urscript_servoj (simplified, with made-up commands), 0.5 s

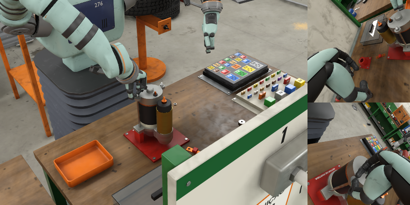R joints 132 41 -139 102 3 46 61, 420 -46 181, 0 1 -100, -30 95 1, 2, tips 15 27 91, 16 45 92, 6 38 53. L joints 118 89 -107 124 111 -47 29, 444 212 252, 0 0 -100, -77 64 0, 15, tips 14 -20 91, 14 -59 92, 6 -37 62. Torso joints 278. Base. Camera 1133 -520 795, -64 48 -60, 62 79 -3
right: servoj([2.3048, 0.7076, -2.4209, 1.7781, 0.0489, 0.7981, 1.0688])
right: rq_move(249)
right: set_thumb([0.015, 0.027, 0.091])
right: set_index([0.016, 0.045, 0.092])
right: set_middle([0.006, 0.038, 0.053])
left: servoj([2.0521, 1.5607, -1.8687, 2.1649, 1.9303, -0.8247, 0.5135])
left: rq_move(207)
left: set_thumb([0.014, -0.020, 0.091])
left: set_index([0.014, -0.059, 0.092])
left: set_middle([0.006, -0.037, 0.062])
set_torso([0.278])
set_base([0.000, 0.000, 0.0000])

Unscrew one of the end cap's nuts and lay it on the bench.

right: servoj([2.2027, 0.7103, -2.2925, 1.6561, -0.2572, 1.0348, 0.9807])
right: rq_move(238)
right: set_thumb([0.015, 0.024, 0.091])
right: set_index([0.015, 0.048, 0.092])
left: servoj([2.0524, 1.5598, -1.8684, 2.1639, 1.9319, -0.8253, 0.5131])
left: rq_move(205)
set_base([0.000, 0.000, 0.0001])
